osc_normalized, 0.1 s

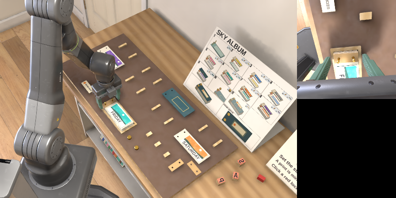R 395 -128 51, 0 0 -100, 70 -71 0, 73. Base. Camera -429 -420 1208, 59 9 -80, 15 -99 0

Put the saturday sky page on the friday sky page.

[-0.029, -0.082, 0.044, 0.000, 0.000, 0.000, -0.32, 0.000, 0.000, 0.000]
